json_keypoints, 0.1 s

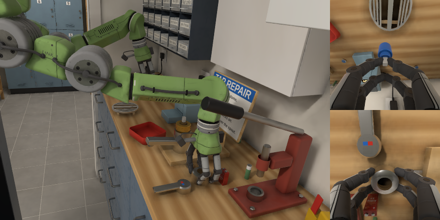R 612 -237 20, 0 0 -100, -19 98 0, 36, tips 19 -26 145, 18 26 145, -18 26 145, -18 -28 146. L 508 277 160, 29 2 -96, -6 100 0, 4, tips 18 10 147, 18 -10 146, -18 -5 145, -18 5 145. Base. Camera 379 -820 477, 17 90 -39, 98 -16 6
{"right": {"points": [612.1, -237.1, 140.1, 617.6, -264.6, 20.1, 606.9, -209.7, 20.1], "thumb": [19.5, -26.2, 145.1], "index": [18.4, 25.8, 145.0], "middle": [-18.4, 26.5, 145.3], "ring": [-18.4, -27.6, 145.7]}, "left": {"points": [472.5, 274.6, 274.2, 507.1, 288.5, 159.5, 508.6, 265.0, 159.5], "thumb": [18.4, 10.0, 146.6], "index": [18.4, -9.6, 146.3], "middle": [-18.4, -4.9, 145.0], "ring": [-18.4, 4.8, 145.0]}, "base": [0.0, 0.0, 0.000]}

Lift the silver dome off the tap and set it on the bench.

{"right": {"points": [611.4, -236.7, 139.3, 616.4, -262.3, 19.4, 606.6, -211.6, 19.3], "thumb": [19.5, -26.4, 145.2], "middle": [-18.4, 26.6, 145.4], "ring": [-18.4, -27.8, 145.7]}, "left": {"points": [472.8, 274.6, 274.2, 507.4, 286.8, 159.5, 508.6, 266.8, 159.5], "thumb": [18.4, -11.2, 136.0], "index": [18.4, 23.2, 125.4], "middle": [-18.4, 22.1, 128.1], "ring": [-18.4, -22.1, 128.1]}, "base": [0.0, 0.1, 0.000]}
